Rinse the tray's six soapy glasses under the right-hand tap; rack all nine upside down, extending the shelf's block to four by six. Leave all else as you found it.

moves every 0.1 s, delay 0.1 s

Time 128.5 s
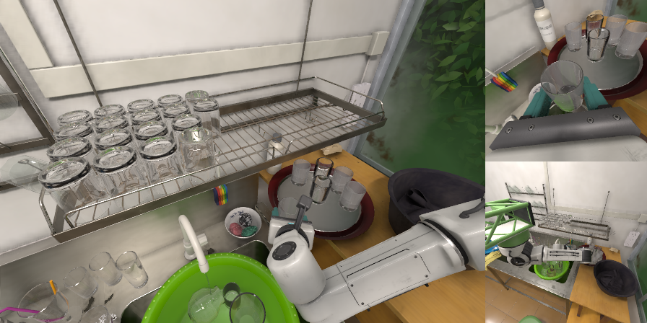C538 R530620340514549586599500484060e599558292 E485538

R469529460500489500500e496557477
R464533468500491500500e486556479
R461535473500492500500e474542490
R460536476500492500500e468531498
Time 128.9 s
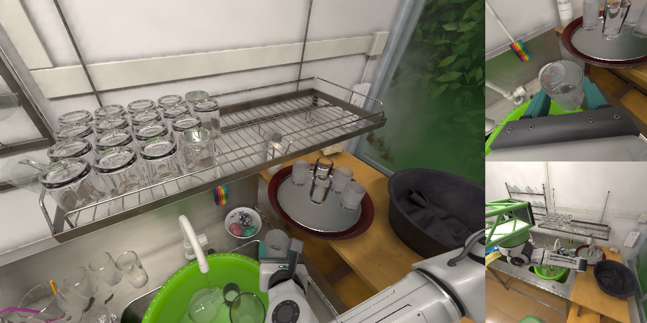C538 R518632323501549587600500499060e597578285 E485538

R460536478500492500500
R459536479500492500500
R457535482500493500500
R455532488500493500500
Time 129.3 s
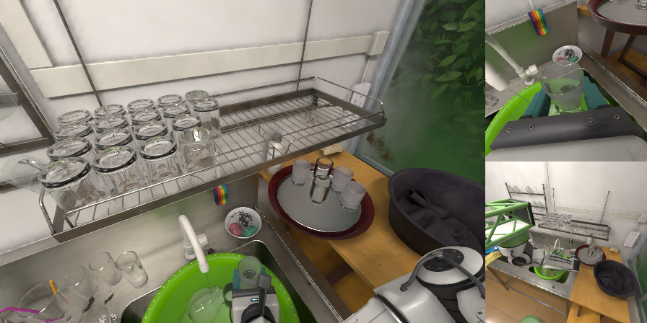C538 R501647314491548587599500511060e582590284 E485538

R452526500500495500500
R453519512500497500500
R460512518499498500500
R470505518
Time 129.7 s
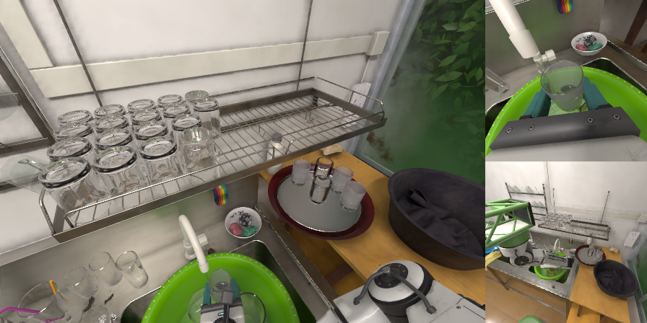C538 R482659313485548586598499517060e565598282 E485538

R483500512
hold
hold
hold
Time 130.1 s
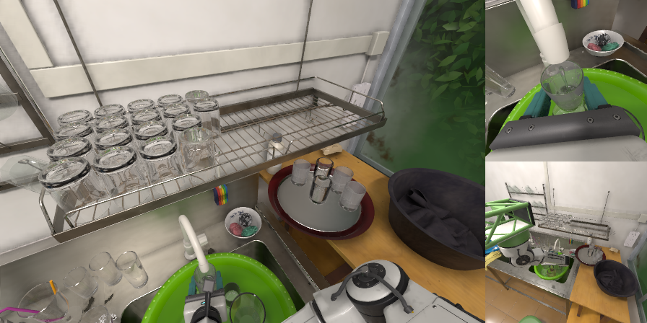C538 R473660318484549586598500519060e558598283 E485538

hold
hold
hold
hold
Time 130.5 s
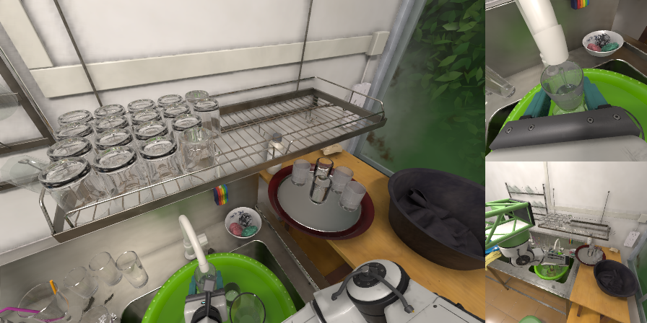C538 R473660318484549586598500519060e558598283 E485538

hold
hold
hold
hold
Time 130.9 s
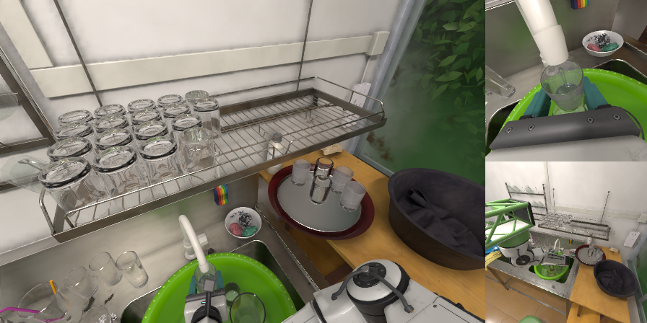C538 R473660318484549586598500519060e558598283 E485538

hold
hold
hold
hold
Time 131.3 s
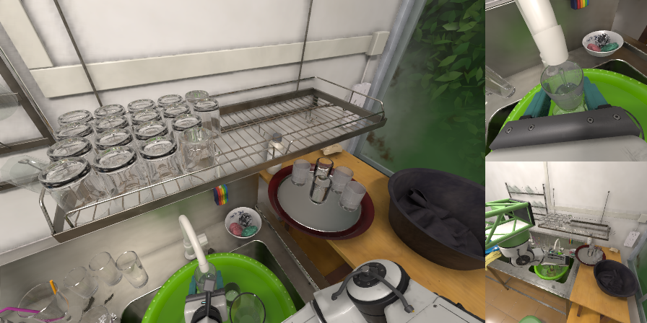C538 R473660318484549586598500519060e558598283 E485538

hold
hold
hold
hold
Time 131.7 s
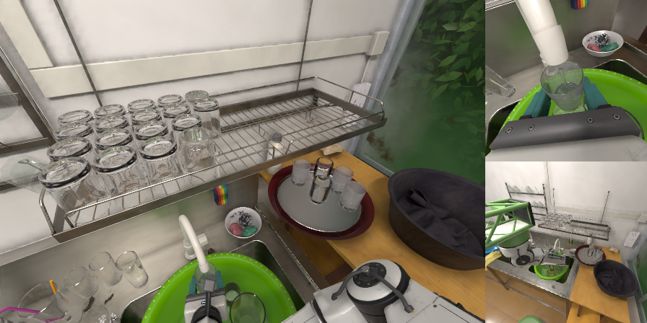C538 R473660318484549586598500519060e558598283 E485538

hold
hold
hold
hold
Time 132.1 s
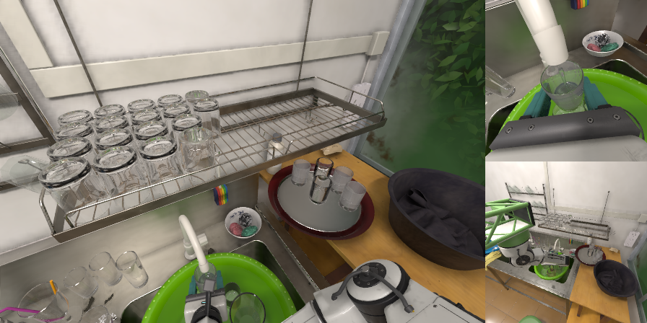C538 R473660318484549586598500519060e558598283 E485538

hold
hold
hold
hold
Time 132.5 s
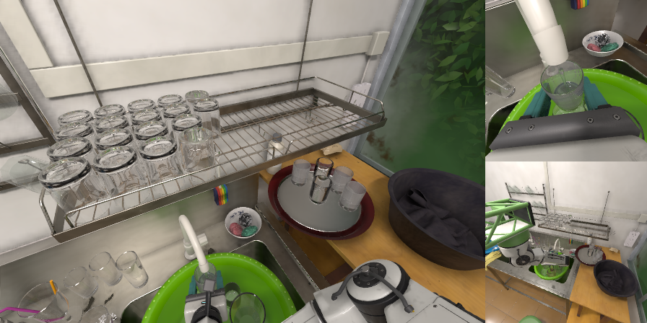C538 R473660318484549586598500519060e558598283 E485538

hold
hold
hold
hold
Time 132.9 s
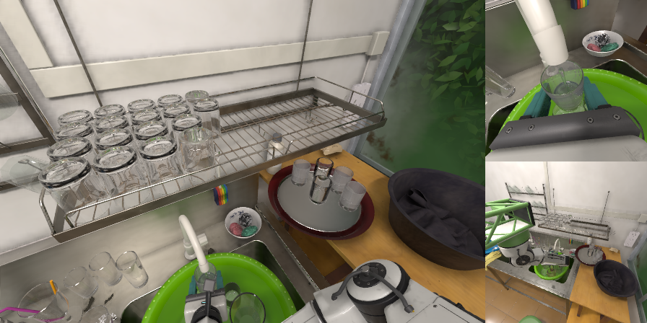C538 R473660318484549586598500519060e558598283 E485538

hold
hold
hold
hold
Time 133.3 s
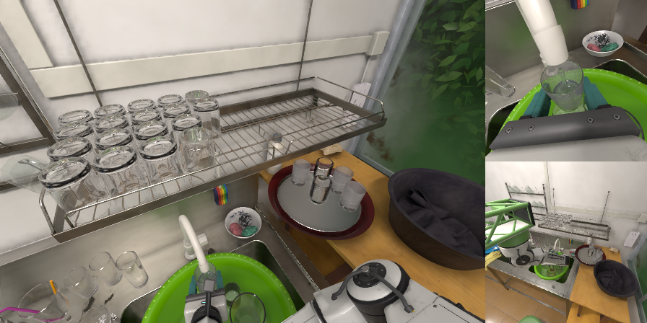C538 R473660318484549586598500519060e558598283 E485538

hold
hold
hold
hold
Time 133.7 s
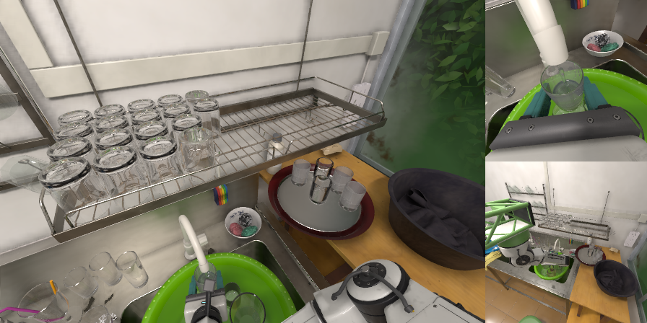C538 R473660318484549586598500519060e558598283 E485538

hold
hold
hold
hold
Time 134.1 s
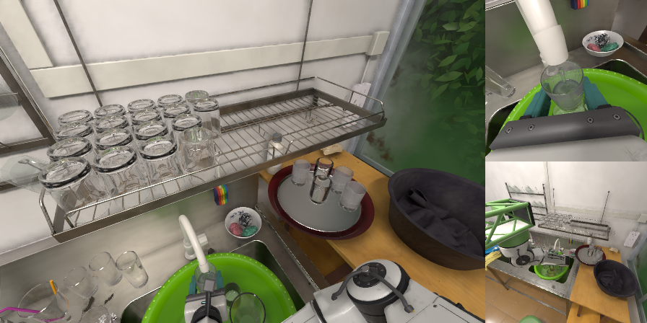C538 R473660318484549586598500519060e558598283 E485538

hold
hold
hold
hold
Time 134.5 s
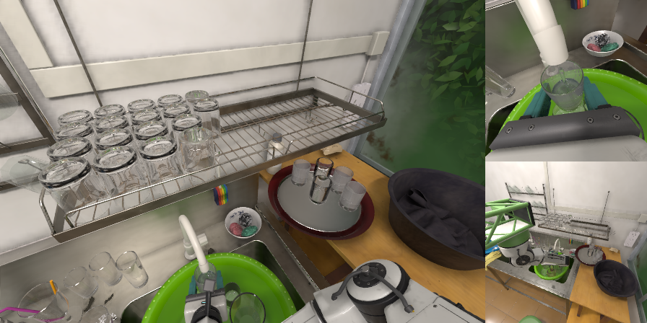C538 R473660318484549586598500519060e558598283 E485538

hold
hold
hold
hold
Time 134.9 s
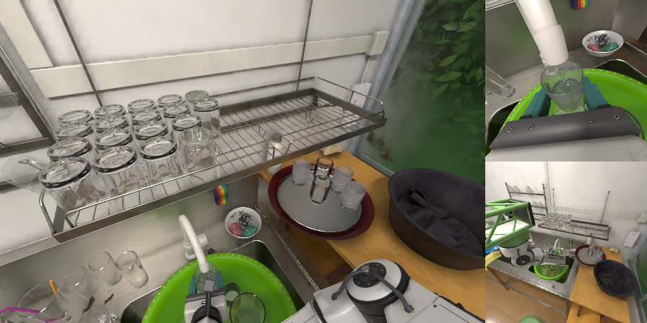C538 R473660318484549586598500519060e558598283 E485538

hold
hold
hold
hold
